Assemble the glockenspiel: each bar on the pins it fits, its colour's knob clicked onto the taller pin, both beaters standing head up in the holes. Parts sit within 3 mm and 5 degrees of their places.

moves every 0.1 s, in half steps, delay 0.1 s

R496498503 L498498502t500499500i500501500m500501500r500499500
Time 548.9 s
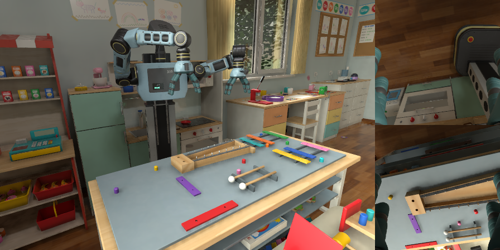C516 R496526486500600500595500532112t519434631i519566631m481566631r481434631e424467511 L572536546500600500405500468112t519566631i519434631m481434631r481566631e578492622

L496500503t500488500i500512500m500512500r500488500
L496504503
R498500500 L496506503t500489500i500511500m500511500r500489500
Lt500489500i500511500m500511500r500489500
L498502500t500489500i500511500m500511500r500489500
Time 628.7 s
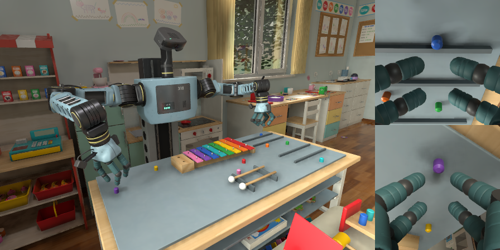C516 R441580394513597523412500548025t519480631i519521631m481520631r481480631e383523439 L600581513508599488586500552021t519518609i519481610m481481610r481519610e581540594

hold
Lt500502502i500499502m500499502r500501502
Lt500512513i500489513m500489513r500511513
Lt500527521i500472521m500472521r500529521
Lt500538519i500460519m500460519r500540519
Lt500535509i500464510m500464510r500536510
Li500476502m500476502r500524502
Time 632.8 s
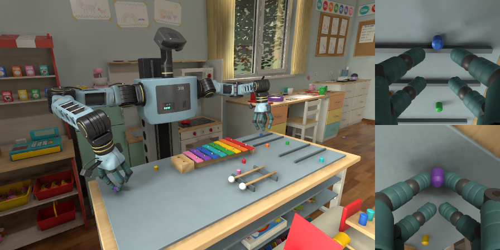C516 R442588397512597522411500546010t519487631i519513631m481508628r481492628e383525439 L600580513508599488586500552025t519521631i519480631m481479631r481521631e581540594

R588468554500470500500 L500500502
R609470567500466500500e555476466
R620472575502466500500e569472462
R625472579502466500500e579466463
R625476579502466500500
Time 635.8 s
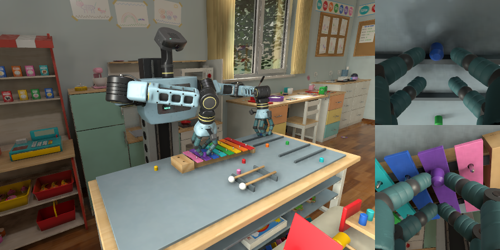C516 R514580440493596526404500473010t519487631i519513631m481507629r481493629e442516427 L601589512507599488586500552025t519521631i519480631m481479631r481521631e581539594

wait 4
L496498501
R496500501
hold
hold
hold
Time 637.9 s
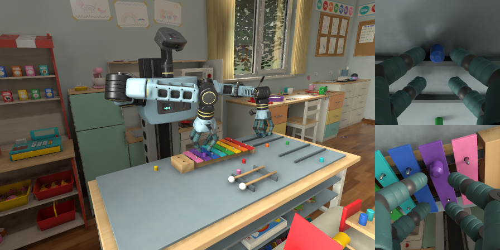C516 R513575439493597525404500472020t519482631i519518631m481517631r481483631e441514427 L601590512507599488586500552025t519521631i519480631m481479631r481521631e581539594

R498500502500498500500r500505500
R498502502t500506500i500494500m500494500r500505500 Lt500494500i500505500m500505500r500495500
R498506502500500500500t500506500i500494500m500495500r500505500 Lt500494500i500505500m500505500r500495500
R498512502t500506500i500494500m500495500r500505500 Li500505500m500505500r500495500
R498520502t500506500i500494500m500495500r500505500 Lt500498499i500503499m500502499r500498499
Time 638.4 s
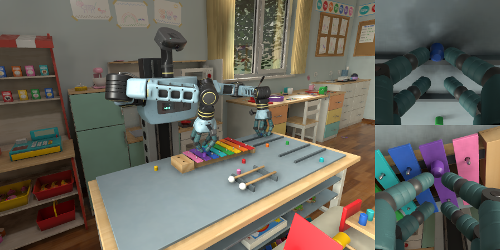C516 R514576440493597525404500472005t519490631i519511631m481511631r481489631e441515427 L601589512507599488586500552012t519513632i519485632m481485631r481515631e582539593

R498524502t500505500i500494500m500495500r500505500 L496498501t500496497i500508496m500505497r500494497
R498526502t500502499i500497499m500498499r500502499 L496494501t500494496i500511495m500507496r500492496
R496526501t500504498i500492496m500494497r500506497 L498484500i500510496
R496524501t500505497i500491495m500493496r500507496 L500472498t500493498m500505499
L500468498
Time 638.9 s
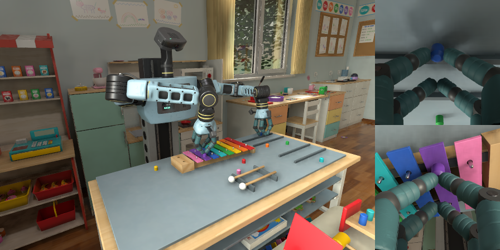C516 R514578440494597524404501472000t518493631i519508631m481506631r481494630e441516427 L601587512508599488586500552010t519513630i519486631m481493628r481507628e582539593

Ri500491497 L500470498
R496520501502500502500 L498478498500500502500
hold
hold
hold
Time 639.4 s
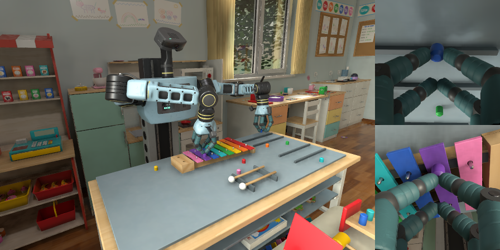C516 R514578440494597523404500472000t518494630i519509630m481506630r481494630e441516427 L601583512507599488586500552010t519512631i519486631m481493628r481507628e582538593

hold
hold
hold
L501500496
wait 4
R496500499t500502500i500495499m500497499r500503499 L488492488500504500500
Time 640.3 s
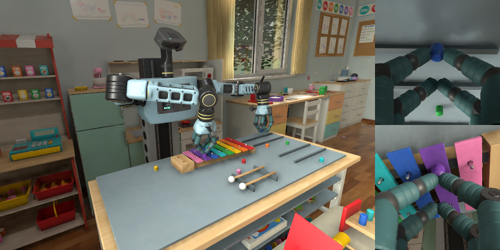C516 R514578440494597523404500472000t518494630i519509630m481506630r481494630e441516427 L601583512507599488586500552010t519512631i519486631m481493628r481507628e582538592

R494480499t500501500i500501500m500499500r500499500 L476486476500508500500
R485474496502506502500t500498500i500502500m500502500r500498500 L454482455500512500500
R468472493502514500500t500496500i500505500m500504500r500496500 L435480438500516498500
R441478489502522500500t500488500i500512500m500513500r500489500 L416478423498518500500
R414488484502528500500t500489500i500509500r500489500 L404480411498518500500
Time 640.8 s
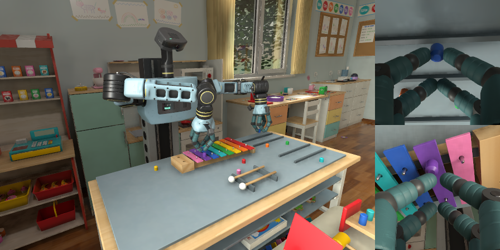C516 R511575439494597525403500476005t518491630i519511630m481509631r481491630e439514427 L594581504506599488589500546010t519512631i519486631m481493628r481507628e586534588

R391498478500534500500t500491500i500507500m500510500r500491500e382492495 L399482403498518500500e541424396
R374506474500536500500 L396486400498518500500e533416383
R364510474500538502500t500498501i500502501 L394486402498518500500
R362516474502536502500r500498501 L394488402498516502500
R366520476502536502500 L394488402498516502500
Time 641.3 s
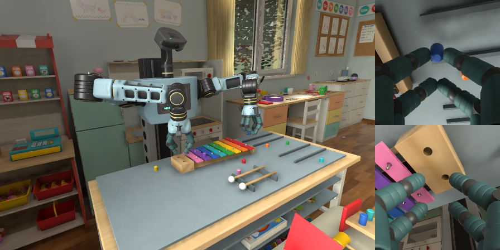C516 R486575434501597525400501503025t518480631i519520631m481520631r481480631e409515427 L572577483505599487594500533010t519512631i519486631m481493629r481507628e594516562

R379524478500534502500 L394490400498516502500
R404526482500532502500 L396490400498518502500
R429526488500526502500 L396492400498518502500e465460362
R459518495 L396492398498518502500e455468366
R480510499500508500500 L396494398498518502500e446476369
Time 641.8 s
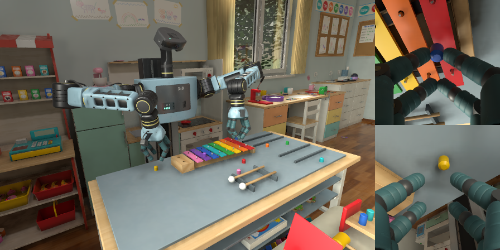C516 R468580430506597525402501522025t518480631i519521631m481520631r481479632e392520433 L554576464503599487597500523010t519512631i519486631m481493629r481507628e591508539

L394494398496518503500
L396496400496518501500
L399498403496518501500
L406500410496518501500
L421504426496518503500
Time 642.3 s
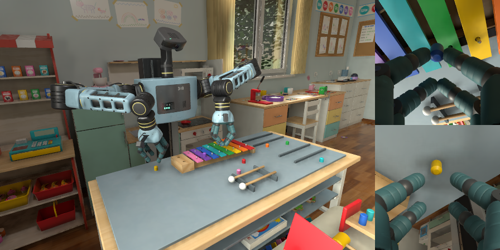C516 R467581430507597525403501524025t518480631i519521631m481520631r481479632e389521435 L533575444501599487599500511010t519512631i519486631m481493629r481507628e578505514

L440508443496518503500
L464506465
hold
L495500495498502500500
L500500500
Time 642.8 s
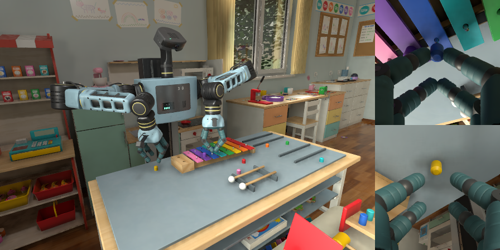C516 R467581430507597525403501524025t518480631i519521631m481520631r481479632e389521435 L523576435499599486600501502010t519512631i519486631m481493629r481507628e569507503

hold
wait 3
R503498504 L503498506
Lt500494498i500511496
L503500506
hold
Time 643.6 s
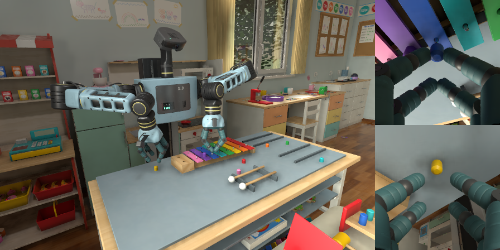C516 R467580430507597525403501524025t518480631i519521631m481520631r481479632e389521435 L523576435499599485600501502010t519513631i519486631m481493629r481507628e569507503

L501500504
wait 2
R503508508 L499500504502500500500
R504518512500500502500 L497502507
R505530515 L497504505502502498500
R505536515 L499506504
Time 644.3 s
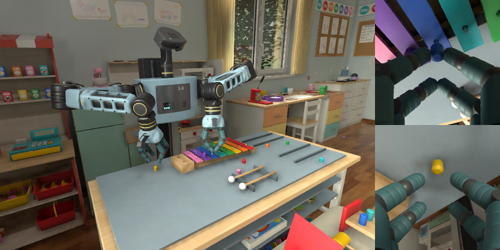C516 R467582431507597525403500524025t518480631i519521631m481520631r481479632e389521434 L523576435499599486600501502010t519513631i519486631m481493629r481507628e569507503

R504534513 L499510504
R501530508 L501512504500500500500
R501522506 L500514502
R501514504 L500514502
R500508502
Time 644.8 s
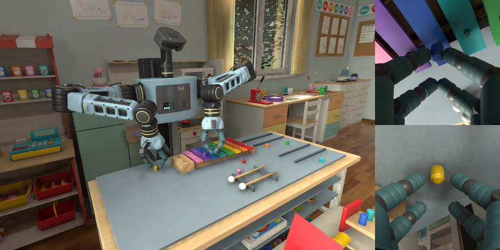C516 R468588432506596526403500524025t518480631i519521631m481520631r481479632e390523434 L523579436500599487600500501010t519513631i519486631m481493629r481507628e569508502

hold
hold
hold
Lt500495498i500508497m500501499
L500498502500498500500t500498500i500503499m500501500r500499500
L500492502t500501500i500499500m500499500r500501500
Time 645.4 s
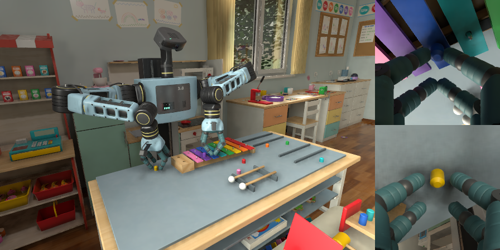C516 R468589432506596526403500524025t518480631i519521631m481520631r481479632e391523433 L523580436500599487600500502011t519513631i519486631m481493628r481507628e569509502

L501486504500500500500t500503500i500497500m500497500r500503500
L501478504t500504500i500496500m500496500r500504500
L499476504
L499482504t500502500i500499500m500495501r500504501
Lm500494502r500505502
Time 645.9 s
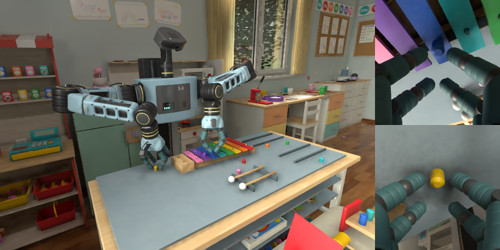C516 R468589432506596526403500524025t518480631i519521631m481520631r481479632e391523434 L523577436500599487600500502019t519517631i519482631m481489629r481511628e569508503

Lt500501500r500506502
Lm500496502r500505502
Lm500497501
Lr500502501
Rt500506500i500494500m500491501r500506500 L502498502t500495500i500505500m500504500r500496501
R501498504 L502496502498498498500
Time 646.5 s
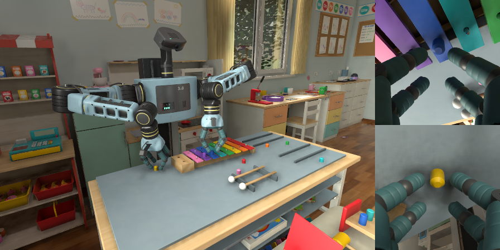C516 R468589432506596526403500524025t518480631i519521631m481520631r481479632e391523434 L523576436500599487600500502019t519518631i519482631m481483631r481517631e569507503

Rt500506500i500494500m500495500r500506500 L502498502t500494500i500505500r500495500
R501496504498498500500t500505500i500494500m500496500r500506500 L500500502t500494500i500505500m500505500r500494500
Rt500503499i500496498m500495498r500505498 L500508502500500500500t500494500i500505500m500505500r500494500
R500494502t500506497i500491496m500490496r500509496 L500516502t500494500i500505500r500495500
R500488502t500507497i500490496m500490496r500509496 L502524502t500495500i500505500m500505500r500494500
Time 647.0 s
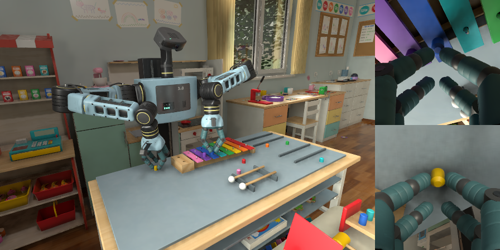C516 R468589433506597525403500523012t518487631i519514631m481511631r481488631e391523433 L523576436501599486600500502002t519509631i519490631m481490631r481509631e569507503

R500478502i500490496m500492497 L502526502i500505500m500505500
R500470502e500486502 L500526502t500499500i500501500m500501500r500499500
R500468502 Lt500496498i500506497m500505497r500495497
R502474500 Lt500494497i500509496m500507496r500492495
hold
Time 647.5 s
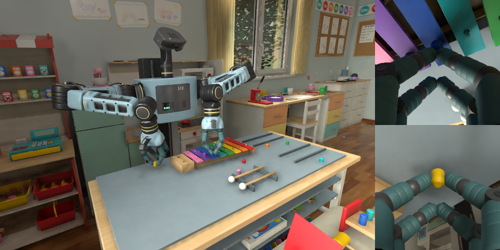C516 R468584433506597525403500523010t518487631i519514631m481505629r481492629e390521434 L523578436501599486600500502000t518506631i519491631m481493631r481506631e569508502

hold
Li500508497r500493497
hold
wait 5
R511488502500498500500 L500500502t500497500i500504499m500503499r500496499
R523476506502496500500 L503482504t499500500i500499500m500501500r500500499
